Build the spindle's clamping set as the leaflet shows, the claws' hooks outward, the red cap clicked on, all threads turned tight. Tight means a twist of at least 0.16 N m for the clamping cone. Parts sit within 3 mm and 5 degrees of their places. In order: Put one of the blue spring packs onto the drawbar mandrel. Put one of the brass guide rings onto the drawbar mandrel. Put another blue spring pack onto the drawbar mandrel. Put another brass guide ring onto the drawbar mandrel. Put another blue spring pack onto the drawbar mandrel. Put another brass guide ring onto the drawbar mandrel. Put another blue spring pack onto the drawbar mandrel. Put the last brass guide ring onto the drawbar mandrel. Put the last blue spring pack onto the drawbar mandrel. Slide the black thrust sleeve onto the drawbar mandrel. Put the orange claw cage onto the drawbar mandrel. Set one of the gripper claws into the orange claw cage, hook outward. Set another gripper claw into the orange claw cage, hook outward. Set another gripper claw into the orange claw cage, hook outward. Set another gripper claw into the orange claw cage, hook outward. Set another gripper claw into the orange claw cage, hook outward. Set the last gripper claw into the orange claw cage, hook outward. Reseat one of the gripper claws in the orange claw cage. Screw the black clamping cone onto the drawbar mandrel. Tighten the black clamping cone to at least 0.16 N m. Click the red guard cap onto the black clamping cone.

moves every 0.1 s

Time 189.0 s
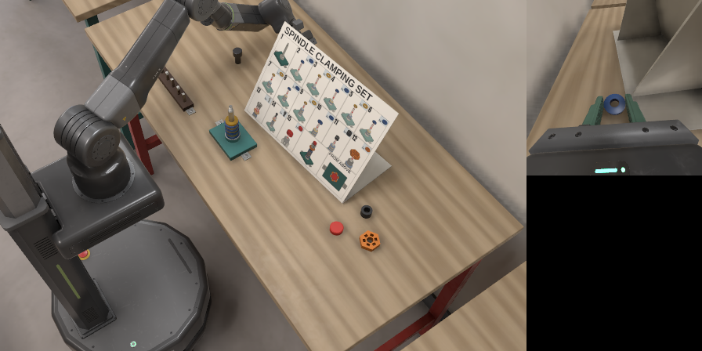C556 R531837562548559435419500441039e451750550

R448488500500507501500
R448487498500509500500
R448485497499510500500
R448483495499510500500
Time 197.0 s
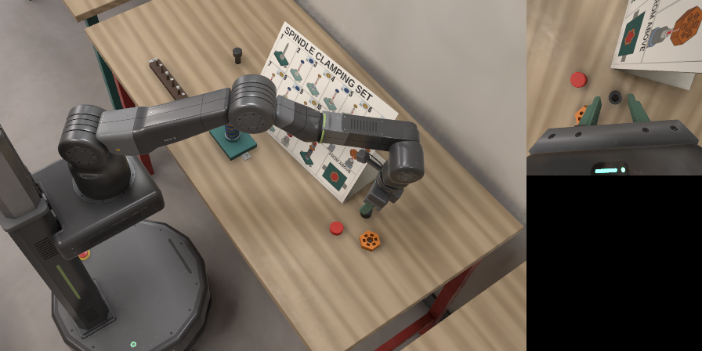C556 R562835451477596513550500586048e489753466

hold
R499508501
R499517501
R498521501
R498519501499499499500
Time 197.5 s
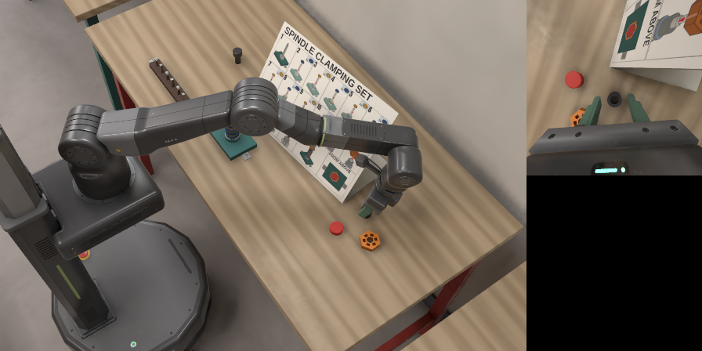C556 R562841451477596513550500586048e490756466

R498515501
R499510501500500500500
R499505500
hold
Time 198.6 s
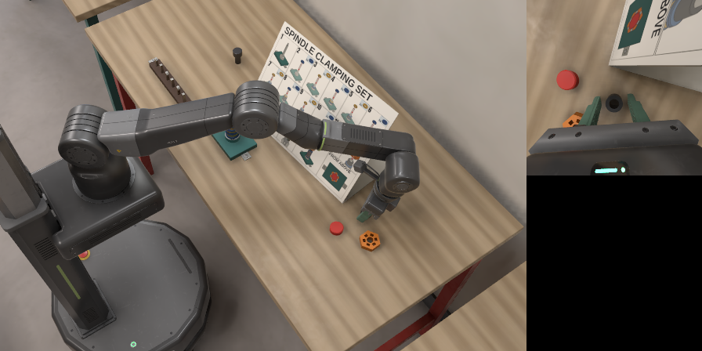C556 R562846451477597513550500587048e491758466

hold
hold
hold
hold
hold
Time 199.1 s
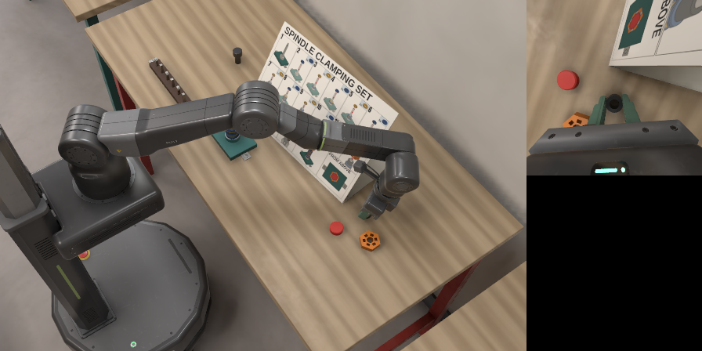C556 R562846451477597513550500587028e491758466

R499498501500500499494
hold
R499499500500500500500
hold
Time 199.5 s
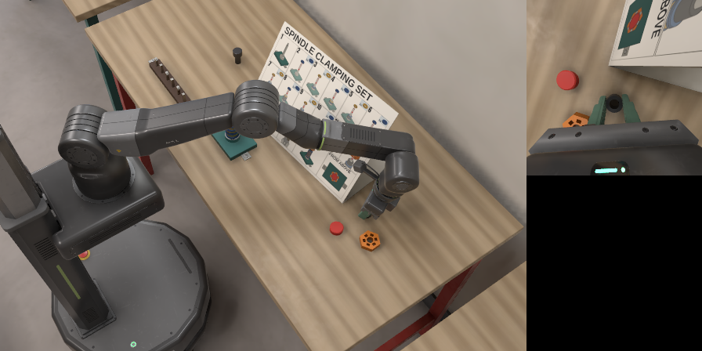C556 R562847451478597513550500587028e490758466

R499499500
hold
R495493499
R487484496
R478475497
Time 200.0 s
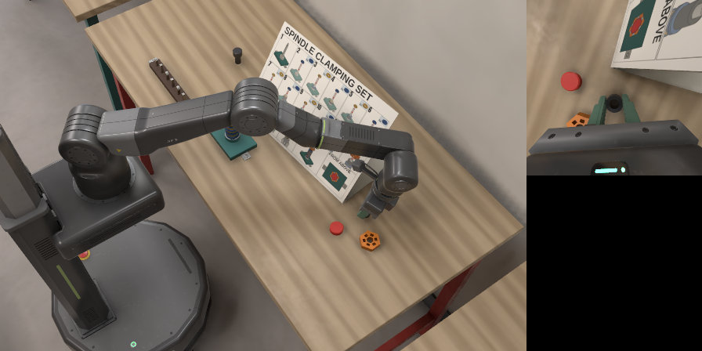C556 R560844451478597513550500587028e489754466

R470469502
R464469511
R460471520
R457475526
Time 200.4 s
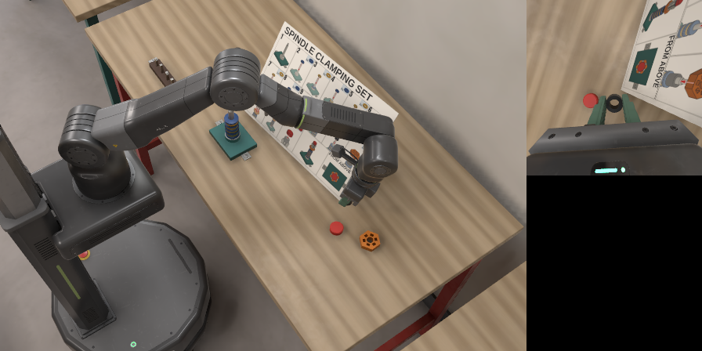C556 R546832455478597513550500587028e478732468

R457478529500499501500
R457480531
R458482531
R458482531500499500500
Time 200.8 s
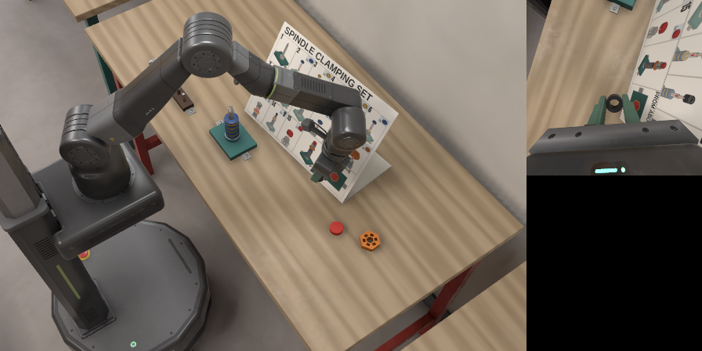C556 R528823468477597512549500587028e465715475

R458482532
R457482532
R458482532
R459482532
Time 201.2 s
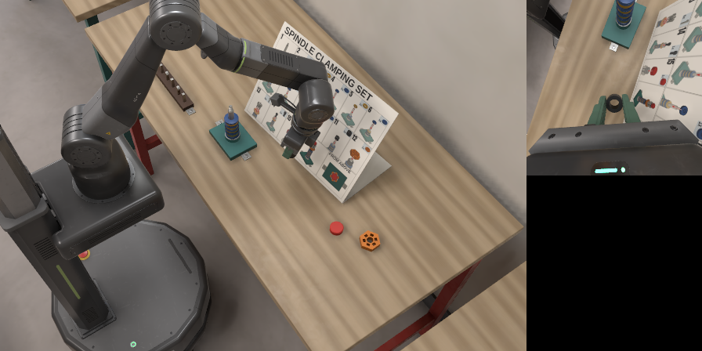C556 R510816482478597512548500587028e449703481

R459482533
R459482533
R459483534
R460485535
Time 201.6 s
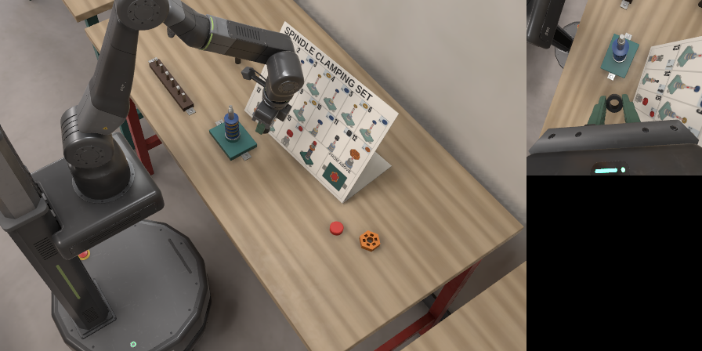C556 R493809496478597512548500587028e433694486

R460488536500501500500
R463492533
R467497527501501500500
R475500519
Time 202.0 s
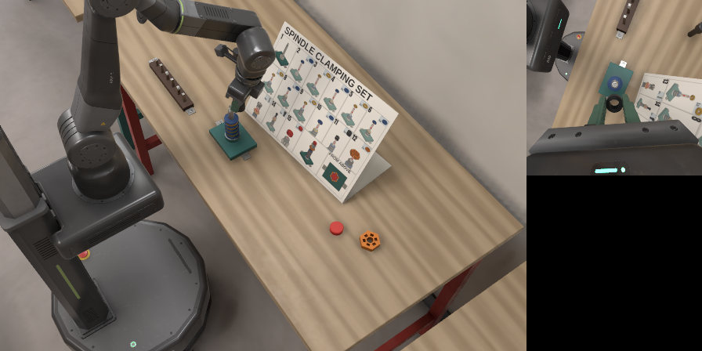C556 R477806510478597512549500587028e420689488

R482502513
R489502507
hold
R499500500
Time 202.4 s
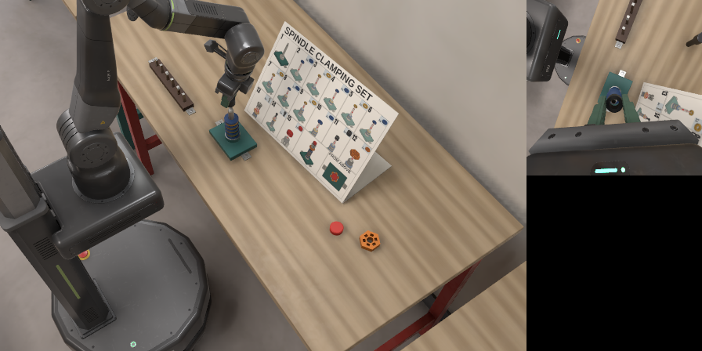C556 R472807514478597513550500587028e417688489

hold
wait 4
R500500499
hold
hold
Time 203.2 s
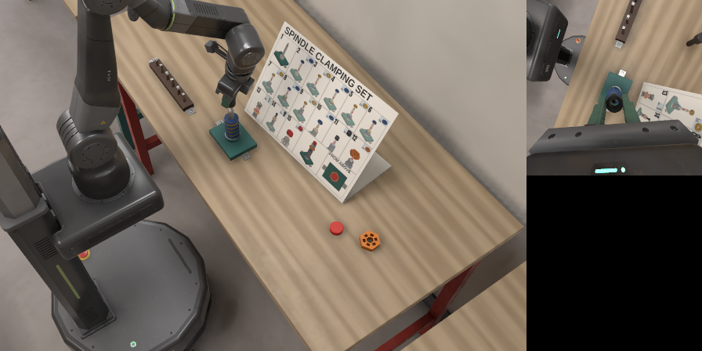C556 R472807514478597513550500587028e418689489

hold
R499505498
R500512497
R500515498
R499515499
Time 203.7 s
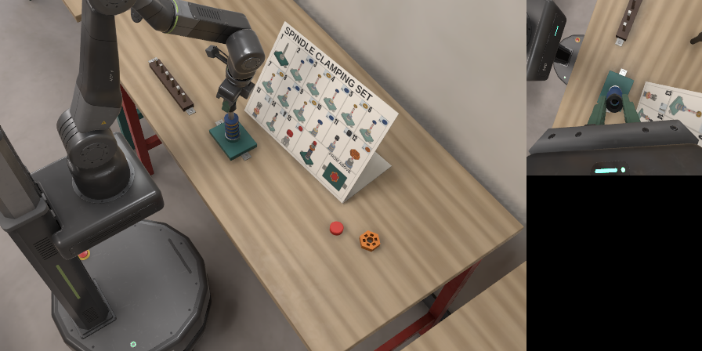C556 R472811513478597513550500587028e420690490

R499517500
R499518500
R499516500
R499512499500500500516
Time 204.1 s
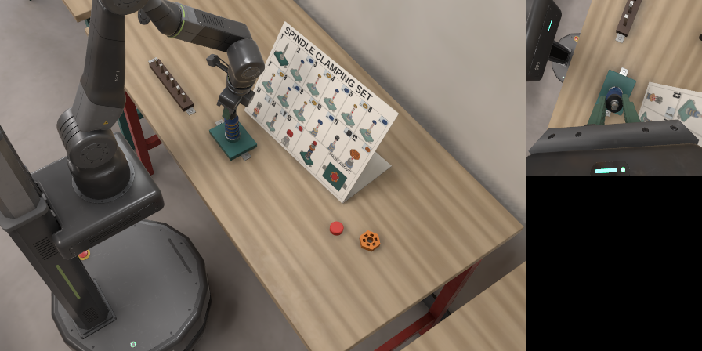C556 R472819513478597513550500587028e425692493

R499506499
hold
hold
hold
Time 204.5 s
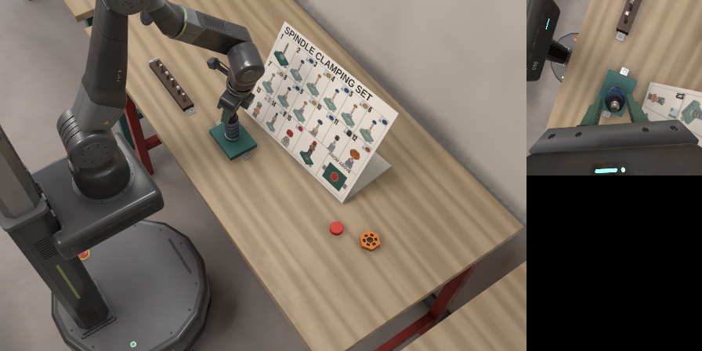C556 R472820513478597513550500587044e427692493

R500500500
hold
hold
hold
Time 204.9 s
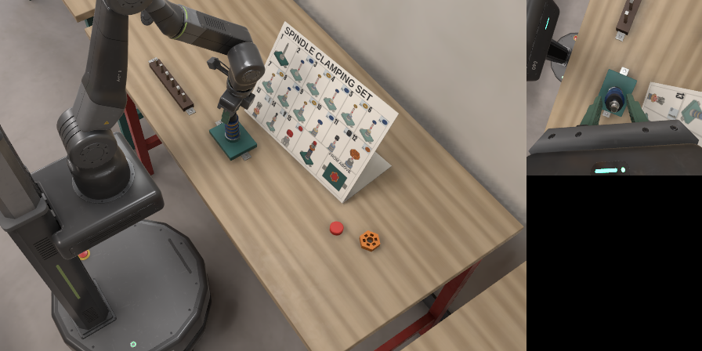C556 R472821513478597513550500587044e427692493

R508497494
R519494488500499500500
R529494479499497500500
R535496472499494500500
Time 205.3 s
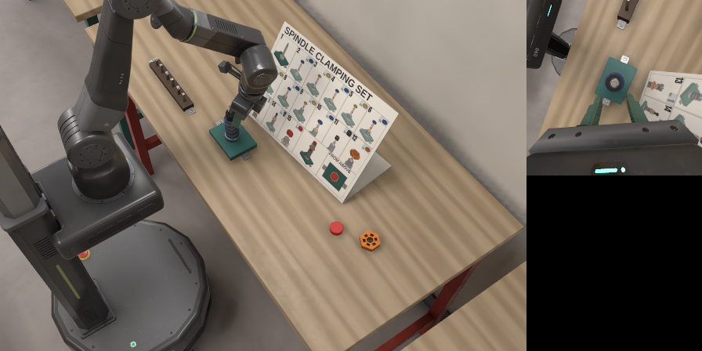C556 R482819507477597511547501588044e431694492

R537499467500491499500
R536502464500489499500
R534504462500487500500
R533506461500485500500
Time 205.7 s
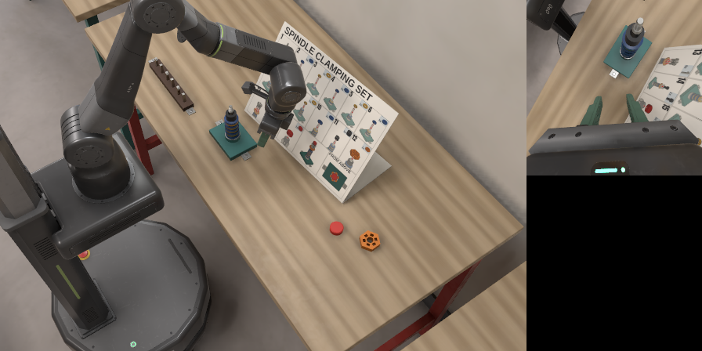C556 R498820491476597508531500595044e442699487

R532507461500484500500
R531507462500483501500
R530507463499482501500
R530507464499482501524
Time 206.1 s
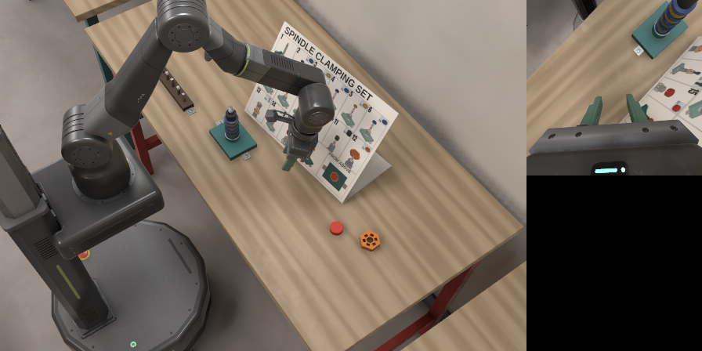C556 R512823474473596501505500600044e455707482

R530506465500482501500
R532506465500482501500
R533507465499482501500
R535507466499483501500
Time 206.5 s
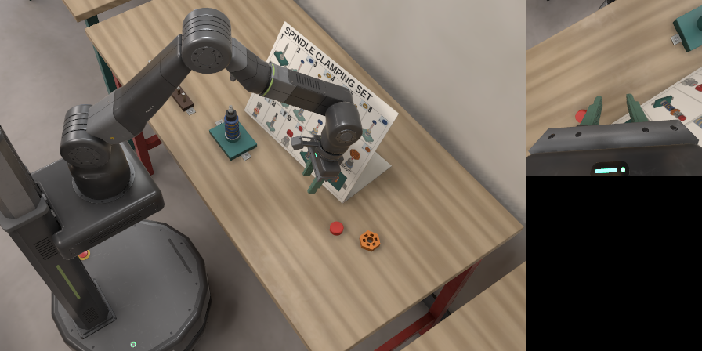C556 R526826459471596494478500598044e466717477

R537507467500483501500
R538507468500483500500
R539507469500484499500
R539507470500486498500
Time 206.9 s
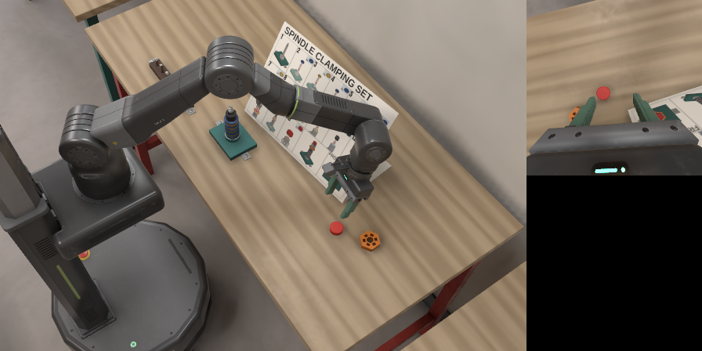C556 R543830445473595487455499589068e477730471

R539508470500488498500
R538509471500489498500
R532509475501492498500
R524508480501495498500
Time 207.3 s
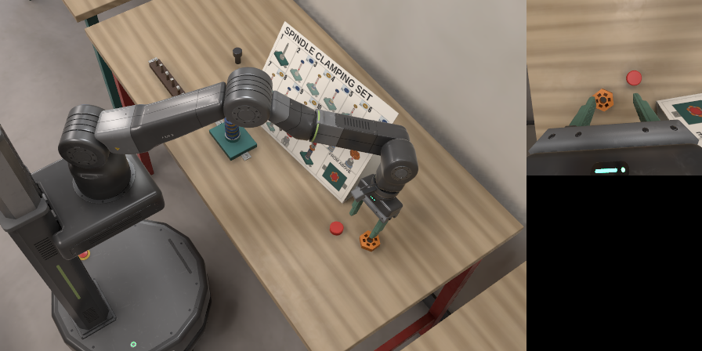C556 R559834433477596485443499582068e486747466

R515506484500497498500
R509505489
hold
R500500499
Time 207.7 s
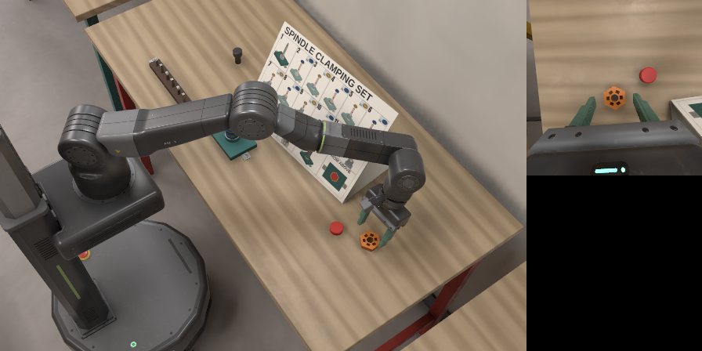C556 R562836429478596484441500581068e489755463

hold
hold
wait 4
R498498501
hold
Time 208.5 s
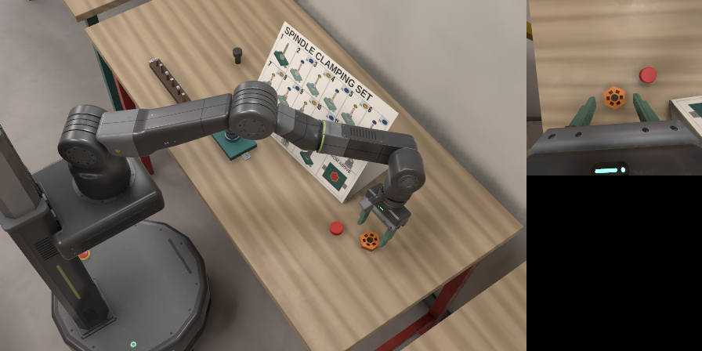C556 R562836429478596484441500581068e489755463

hold
R499499500
R499501500
R499508500
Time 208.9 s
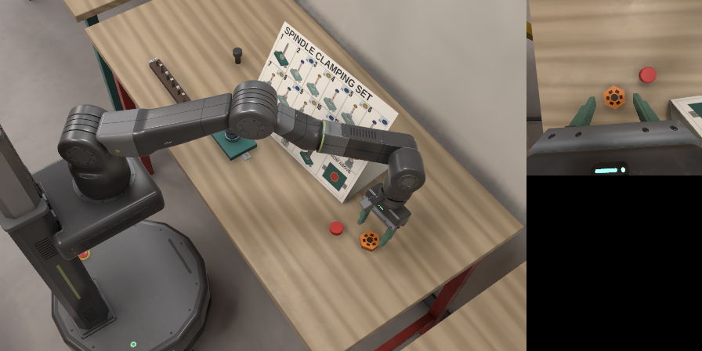C556 R563836429479596484441500581068e489755463

R498516500
R498520500501500499500
R499520500
R499516500
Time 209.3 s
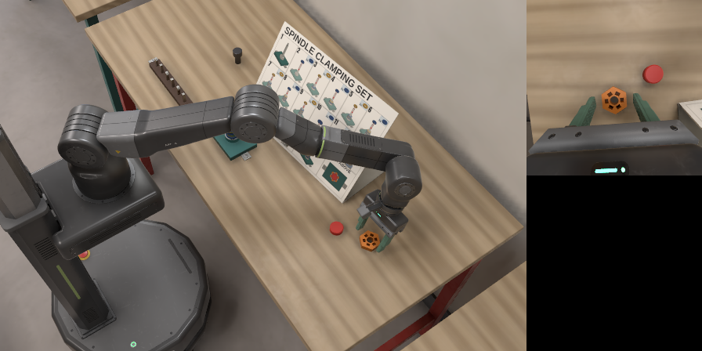C556 R562844429479597485441500581068e490758463

R499511500
hold
R498500500
hold
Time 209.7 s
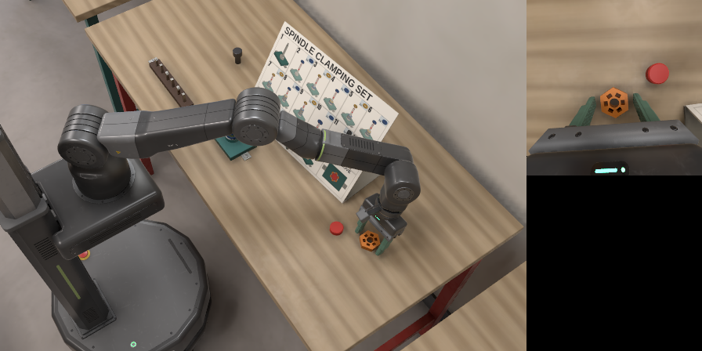C556 R562847429479597485441500581068e491760463

hold
hold
R499499501500500500472
hold
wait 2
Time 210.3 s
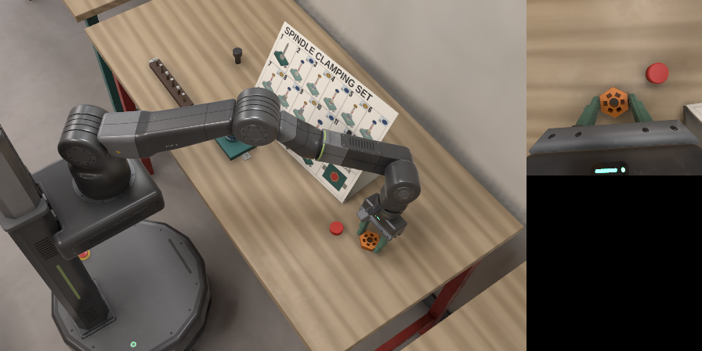C556 R563847429479597485441500581047e491760463

hold
hold
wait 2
R491492506500499500490
R483485514500498500500
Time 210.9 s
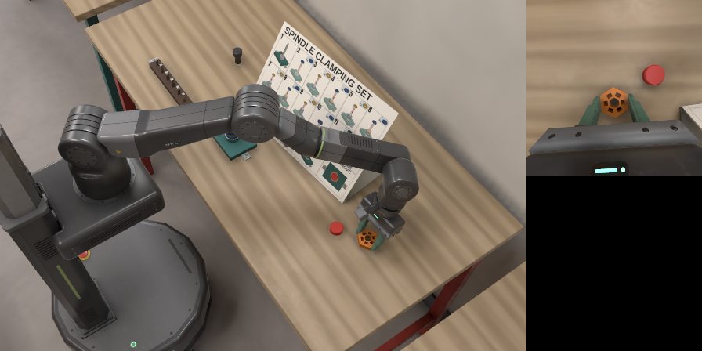C556 R560845431479597485441500580047e490758463

R475477523499496500500
R469476530499493500500
R465475533499489501500
R464477533499486502500
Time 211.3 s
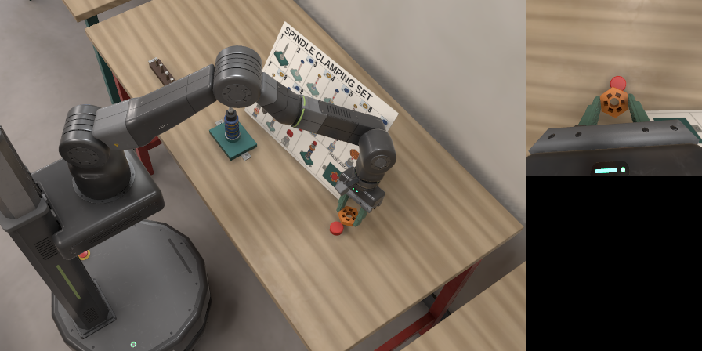C556 R547836443481596481431501572047e481737471

R464479533499484502500
R464480532499483502500
R464481531498482502500
R464482529497482502500
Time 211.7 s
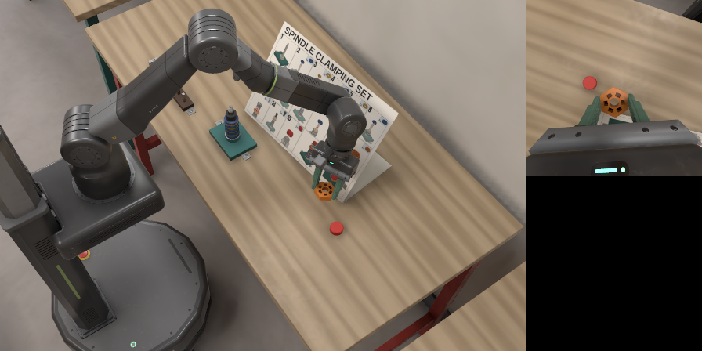C556 R532828457484595474414500552047e469720480

R463482529498482501500
R463481529498482501500
R462481530498482501500
R461481531499483501500
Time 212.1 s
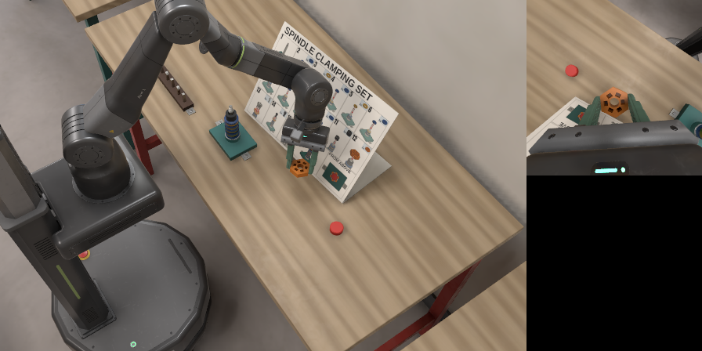C556 R517820470492594467404501526047e454707488

R460481531500485501500
R461482532500487500500
R461483533501489500500
R461484533502490500500
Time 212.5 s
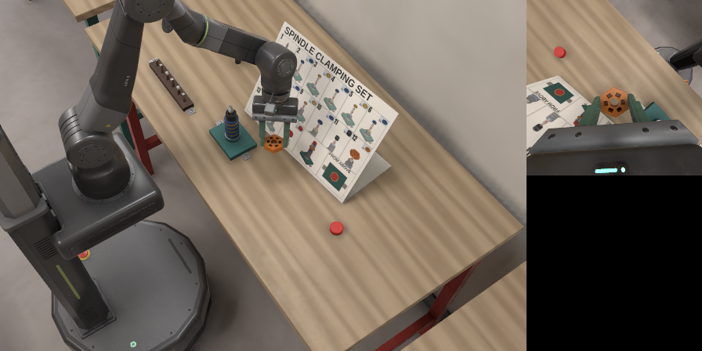C556 R500813484498594467400501508047e436696492

R461485534503491500500
R462486535504493501500
R462488536504495501500
R463491536504496501500
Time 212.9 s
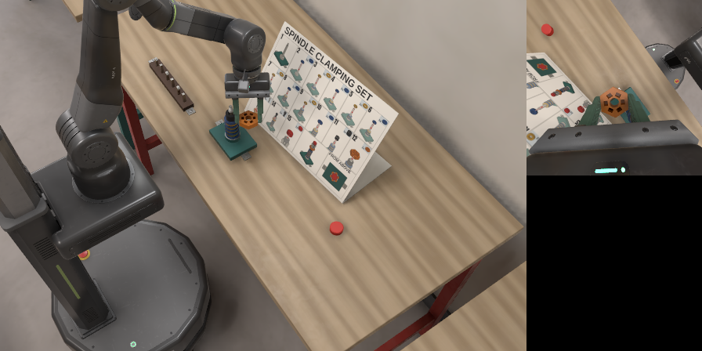C556 R484807499501596471400500497047e420690493

R468495533503497500500
R475499527503499500500
R483501520
R489502513501500501500
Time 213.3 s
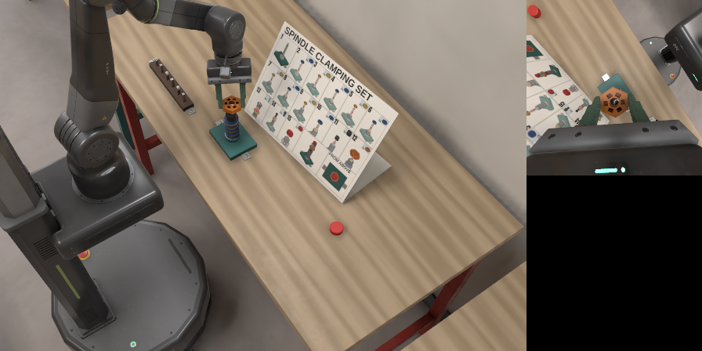C556 R474807510502597474400501495047e413688494

R494501506
hold
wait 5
R500500499
hold
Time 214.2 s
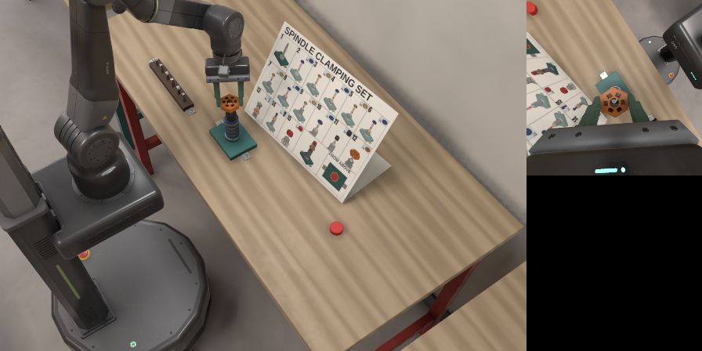C556 R473807511501597474400500495047e413688495

R500500499
hold
hold
R500505501
R500511503
